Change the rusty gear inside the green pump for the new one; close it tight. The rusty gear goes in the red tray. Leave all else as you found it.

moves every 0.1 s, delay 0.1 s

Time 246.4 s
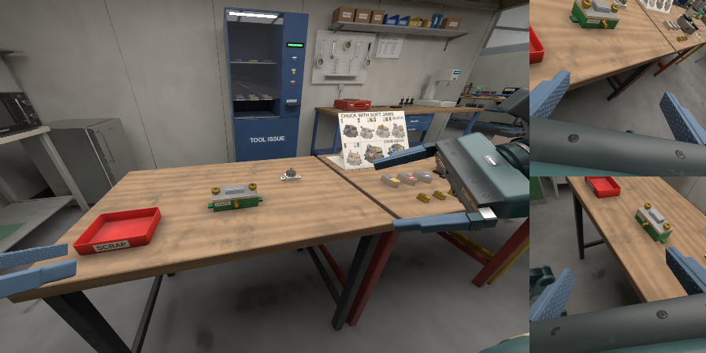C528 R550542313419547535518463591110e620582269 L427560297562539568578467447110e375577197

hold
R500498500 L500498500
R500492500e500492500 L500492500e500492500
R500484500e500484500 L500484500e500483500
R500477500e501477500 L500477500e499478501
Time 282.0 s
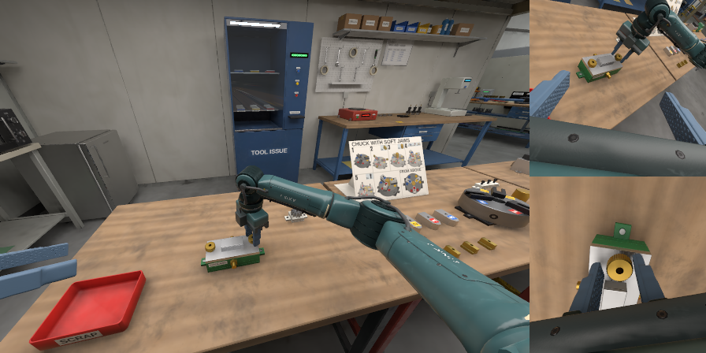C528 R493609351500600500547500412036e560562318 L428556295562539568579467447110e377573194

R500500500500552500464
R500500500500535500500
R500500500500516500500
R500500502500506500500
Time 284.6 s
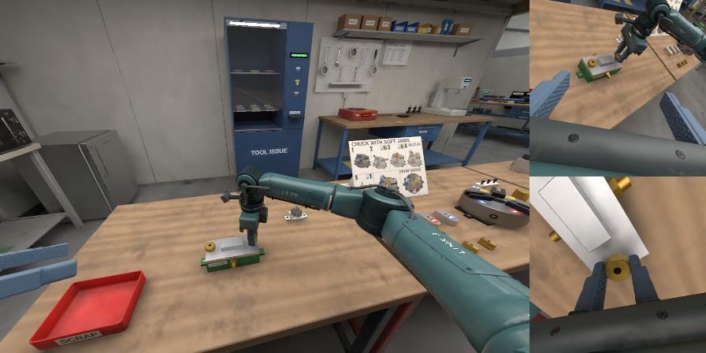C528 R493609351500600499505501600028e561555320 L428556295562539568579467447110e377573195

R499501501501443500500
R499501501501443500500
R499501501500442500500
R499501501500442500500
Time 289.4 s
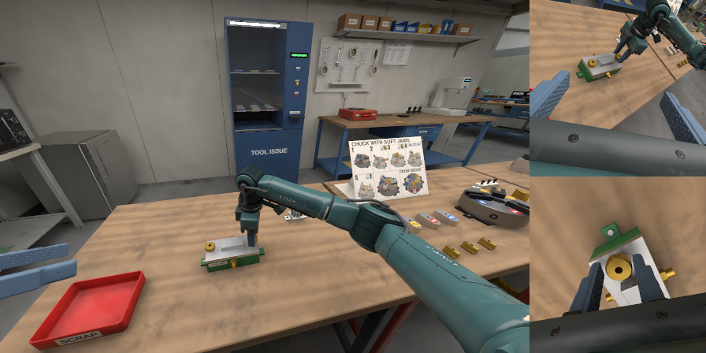C528 R493609351500600500490500401036e559564318 L428556295562539568579467447110e377573194

hold
hold
R500500502500500500500
hold
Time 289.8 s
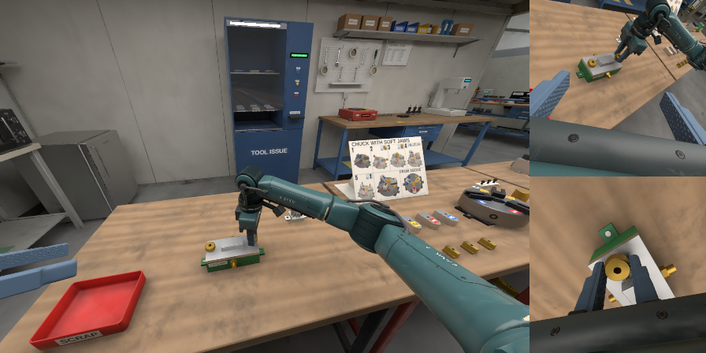C528 R493609351500600500485500401028e559564318 L428556295562539568579467447110e377573195

hold
R500500502500478500500
R500500501500456500500
R500500502500447500500
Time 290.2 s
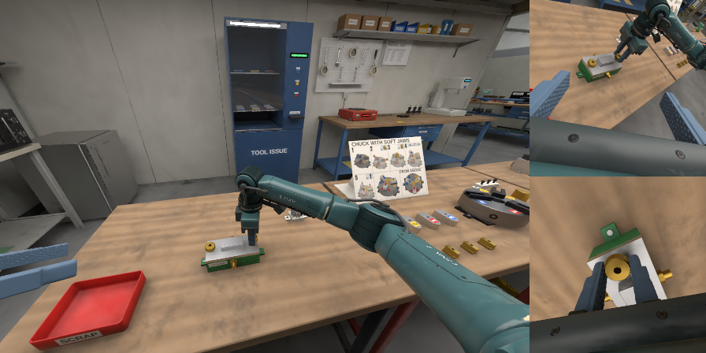C528 R493609351500600500506500400028e559564318 L428556295562539568579467447110e377573195

R500500502500446499500
R500500502501446499500
R500500502501446500500
R500500502500445500500
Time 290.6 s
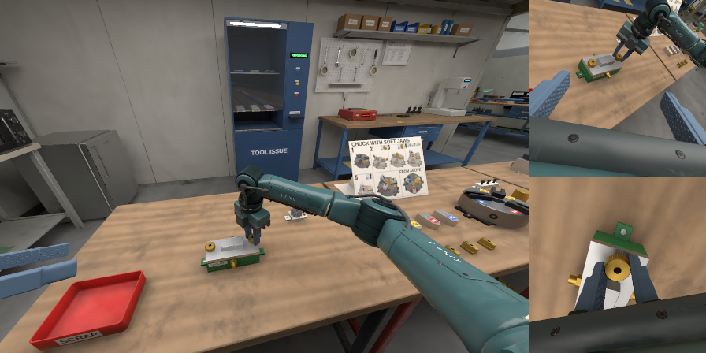C528 R493609350500600500575500434028e560561319 L428556295562539568579467447110e377573195

R500500503501445500500
R500500503501446500500
R500500503501446500500
R499500503501446500500
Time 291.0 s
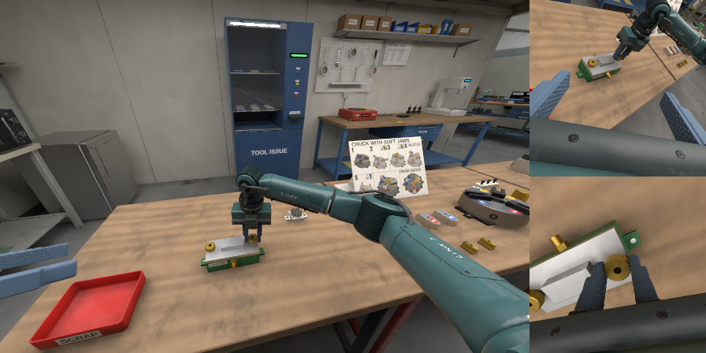C528 R492610353500600499600500508028e560560322 L427557297562539568578467447110e376574197

R499499503501446500500
R499499503501446500500
R499498502501446500500
R499498502501446500500
